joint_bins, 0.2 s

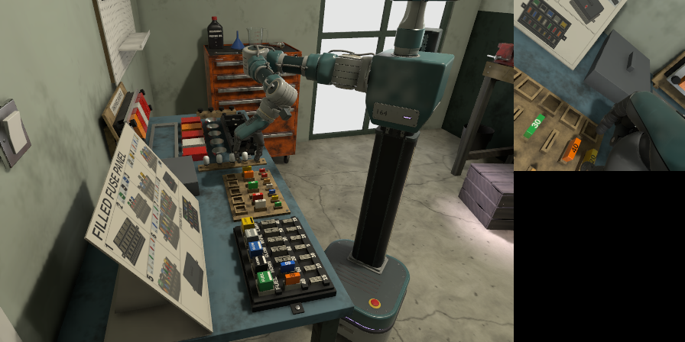R joints 104 82 -110 136 49 -88 97, 421 -317 84, 1 0 -100, 76 -65 1, 23, tips 15 21 124, 15 74 125, 6 43 74, -10 40 66, -21 39 59. Torso joints 642. Camera 1115 226 556, -70 -51 -51, -59 81 0

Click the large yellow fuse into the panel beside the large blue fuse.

122 138 125 130 119 135 125 61 128 128 128 128 128 128 128 128 128 128 128 128 128 128 128 128
